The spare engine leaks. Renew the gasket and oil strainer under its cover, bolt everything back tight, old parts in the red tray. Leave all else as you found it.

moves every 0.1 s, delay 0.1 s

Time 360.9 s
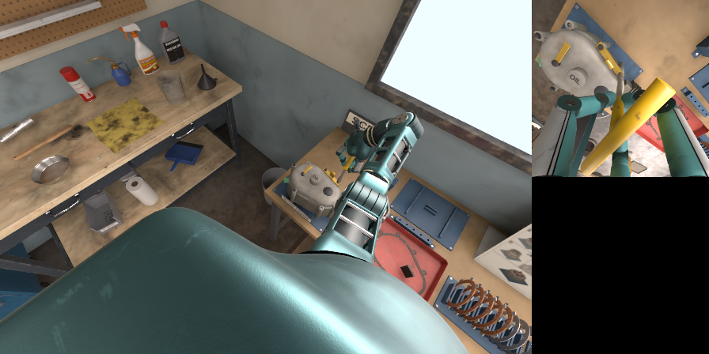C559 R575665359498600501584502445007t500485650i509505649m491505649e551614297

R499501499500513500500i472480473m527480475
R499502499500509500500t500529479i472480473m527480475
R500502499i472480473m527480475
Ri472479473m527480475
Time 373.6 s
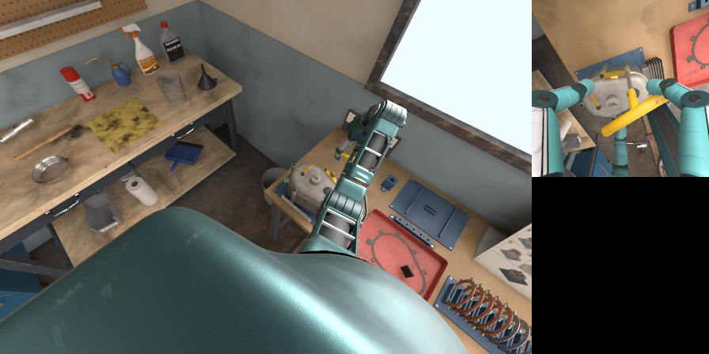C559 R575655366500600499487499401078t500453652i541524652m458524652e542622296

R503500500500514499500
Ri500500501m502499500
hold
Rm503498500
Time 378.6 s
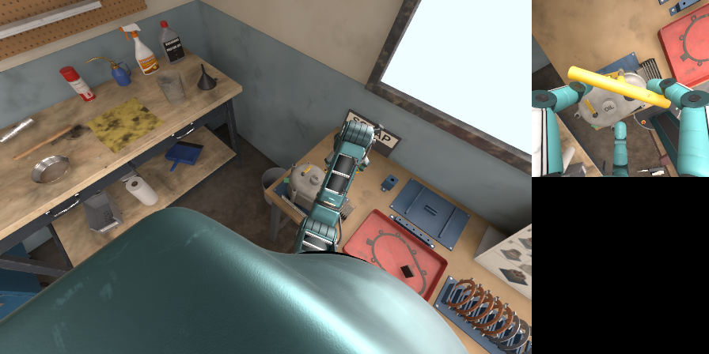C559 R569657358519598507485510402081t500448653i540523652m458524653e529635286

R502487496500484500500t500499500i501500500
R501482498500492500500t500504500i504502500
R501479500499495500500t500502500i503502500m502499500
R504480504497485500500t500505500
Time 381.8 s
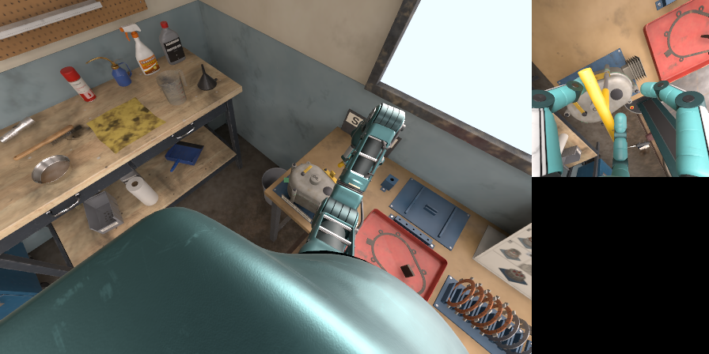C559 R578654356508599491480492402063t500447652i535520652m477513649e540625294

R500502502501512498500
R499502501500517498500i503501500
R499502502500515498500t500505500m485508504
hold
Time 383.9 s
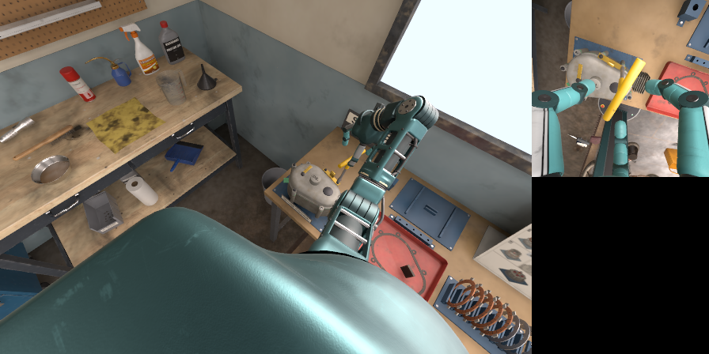C559 R574646360498600506557506418076t500453653i540523653m460523653e549618295

R492500505505468508500
R493501505505470507500
R495508503503481504500
R498516501
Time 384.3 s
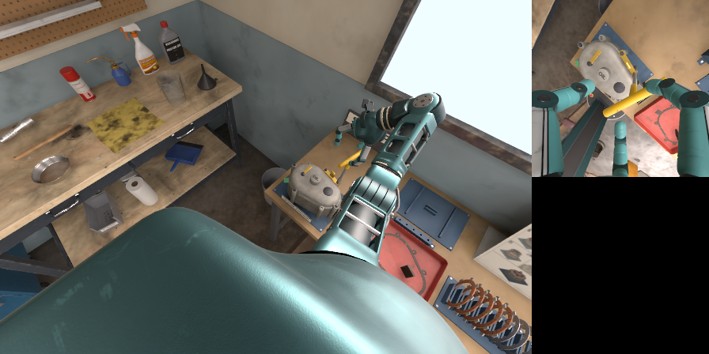C559 R570646362484598509586519453077t500453653i541523653m459524653e554608299

R500520500
R500518500500502500500
R501511501500510500500
R502504502501518500500
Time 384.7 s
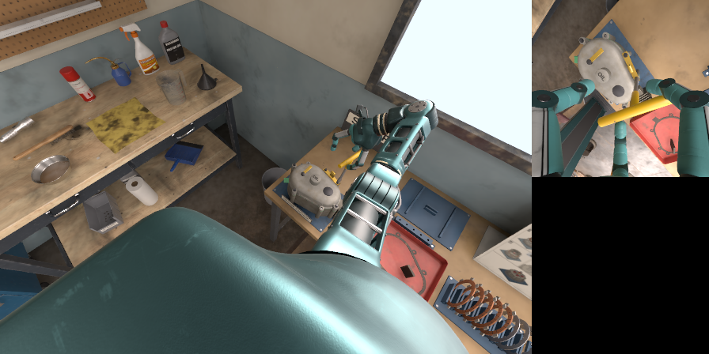C559 R570653363482598508588520458077t500453653i541523653m459524653e555608299

R502500503501523500500
R502500503500524500500
R502500502500525500500
R503500501500524500500m504498499
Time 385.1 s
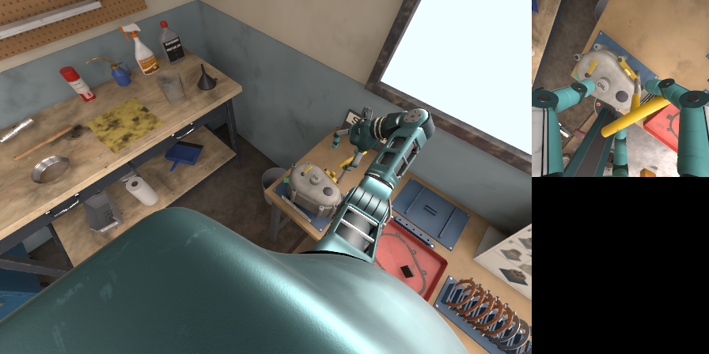C559 R570654364485598514573520435079t500453653i540523652m456525653e551616295

R501501499499517501500i504502500m508495499
Rm511494499
R499501496i507504501m513492499
Rm515492498
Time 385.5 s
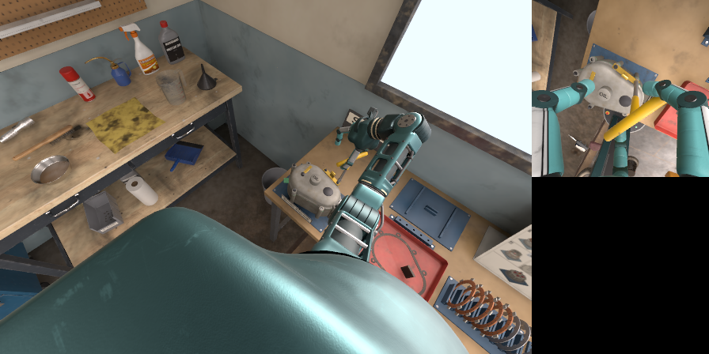C559 R571654365490598517560520423080t500453653i536521652m451528653e548621292

R499501497499507502500i508505501m516491498
R500501497498515502500i508505500m517490498
R502501498498522503500i509505500m518490498
R501500498499519503500i509505500m519489497
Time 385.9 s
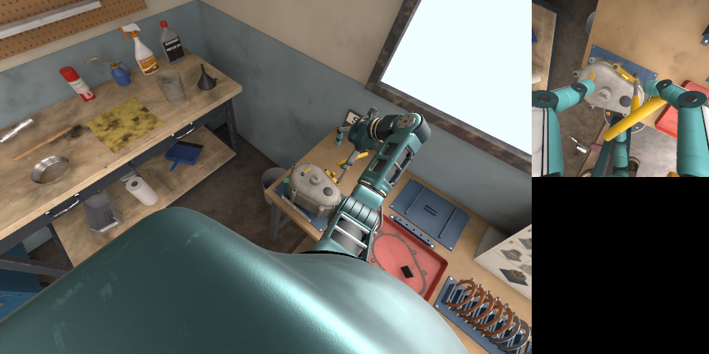C559 R572654365491598518557520420080t500453653i538522653m453527653e548622291

Rm519489497
Ri509505500m520489496
Rm520489496
R500500497499507502500m520488496
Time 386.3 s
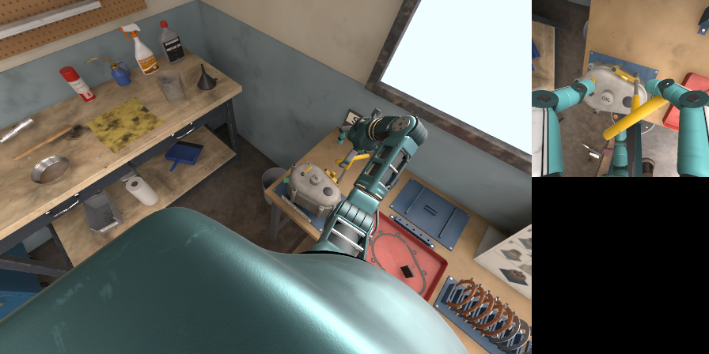C559 R572654365492598519547520414080t500453653i540523652m455526653e546624290

R501500498499512502500m521488496
R502500499499517503500
R501500499499515503500m521488496
Rm521488495
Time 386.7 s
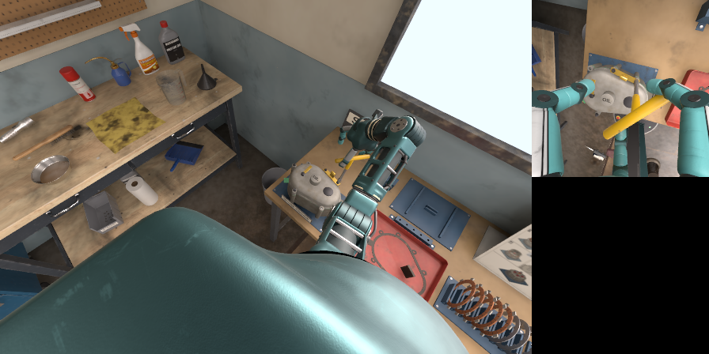C559 R573654365494598519541520411080t500453653i541524653m456525652e546625290

R500500498m522487495
hold
Rm523487495
R501500498499512503500
R502500499499517503500i506503500
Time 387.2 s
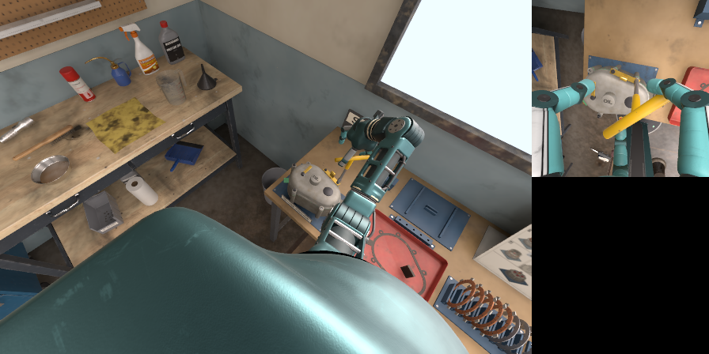C559 R573654365495598519538520410080t500453653i542524652m457525652e545625289

R501500499500515502500m523487494
Ri505503500
Rm523486494
Ri504502500
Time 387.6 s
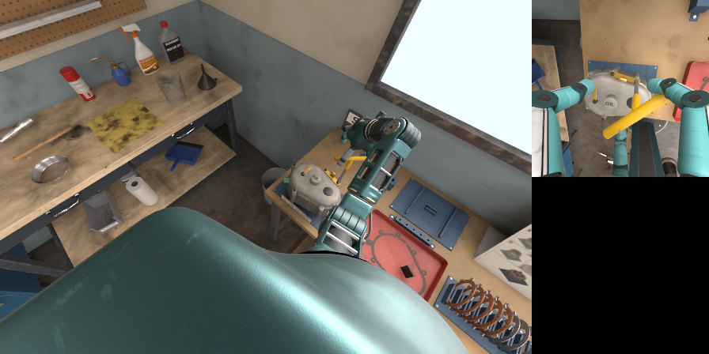C559 R573654365497598520530520407079t500453653i542524652m458524652e543627289

R501500498499508503500m524486494
R501500499500512503500
R502500499500516503500
R501499498500514503500i503502501
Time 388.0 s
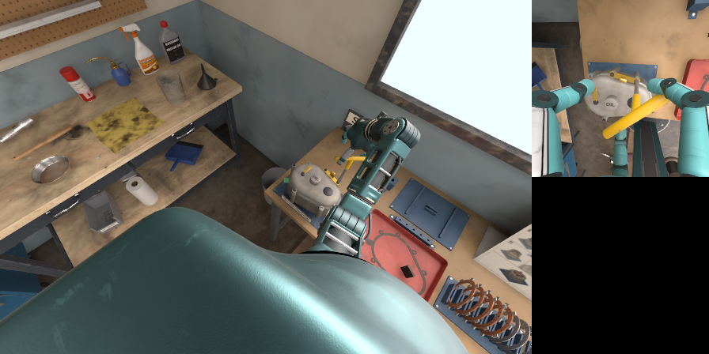C559 R573654365497598520525520405079t500453653i542524652m458524652e543627289

hold
R500500499m525486494
Ri502501500
R500500499500508503500m525486493
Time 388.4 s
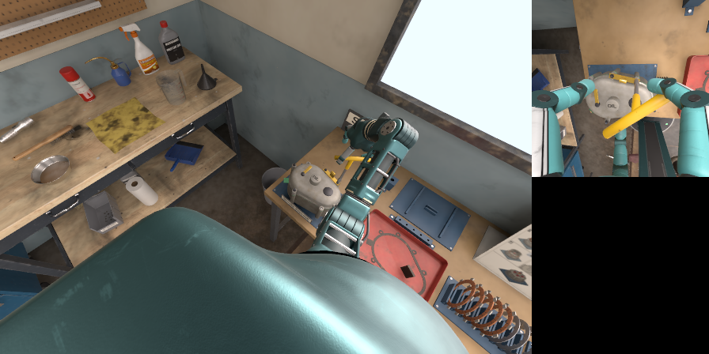C559 R574654365498598520521520404079t500453653i542524653m458524652e542628288

R501500499500512503500
R501500499500516503500i501501500
R501500499500514503500m525485493
hold
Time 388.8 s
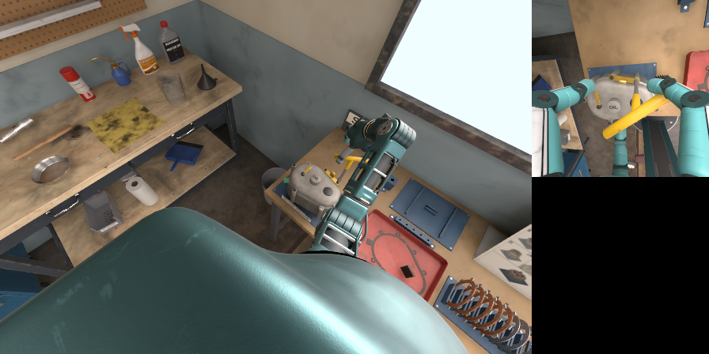C559 R574654366500598520513520403079t500453653i542524653m458524652e541628288

Rm526485493
hold
R500500499500508503500i501500500
R500500499500512503500
R501500499501516503500m527485492
R501500498501515503500
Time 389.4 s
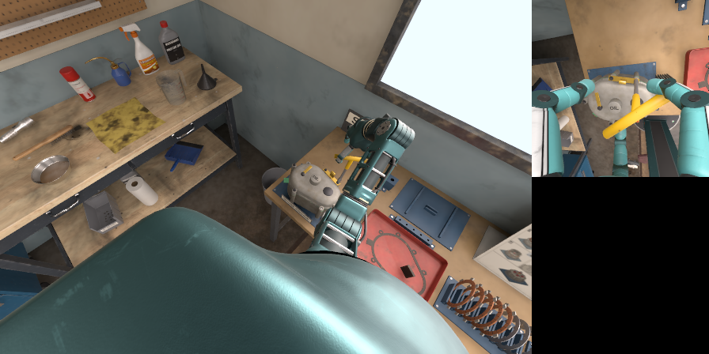C559 R574654366501598520510519402079t500453653i541524652m458524652e541629288

hold
R499500499i500500501
Rm527484492
hold
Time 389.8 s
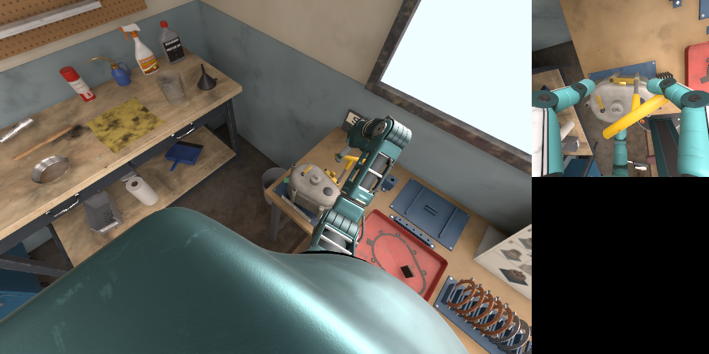C559 R575654366502598520503520402079t500453653i541524652m458524652e540629288

R500500499501512503500
R501500499501517503500i499500500m528484492
hold
hold
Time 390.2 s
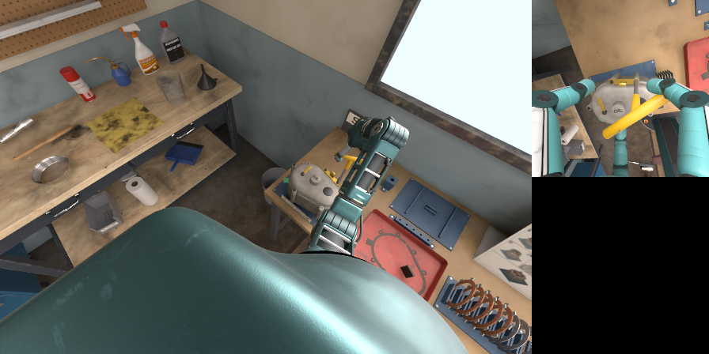C559 R575654366504598520495520402079t500453653i541524653m458524652e539630288

R499500499501508503500
Rm529484491
R499500499501509503500i499499500
R500500499500512503500
R500500499501515503500m529483491
